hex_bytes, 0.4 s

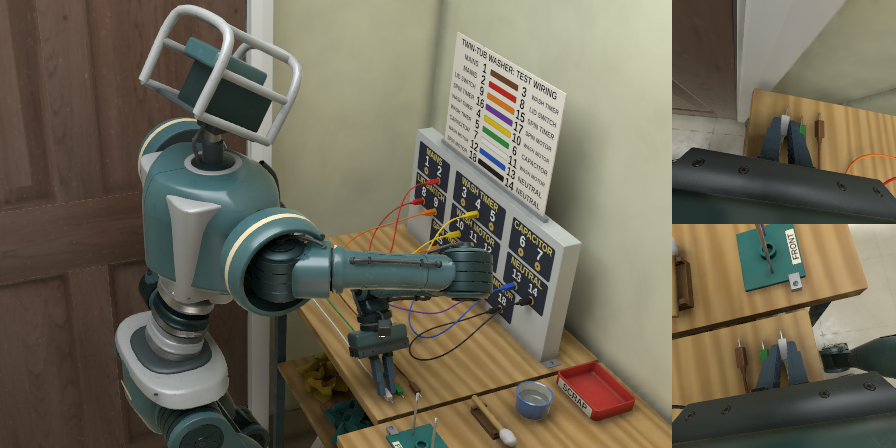R 152 1128 1342, 20 87 -46, -91 0 -41, 11. L -77 1127 1844, 4 78 62, 93 -26 26, 11. Base. Camera 1149, 2 49 87, 100 -5 0

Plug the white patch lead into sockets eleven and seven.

8C57CF5FC87B7FC726FFF8D38DE6356557BC7BBFFF800800800
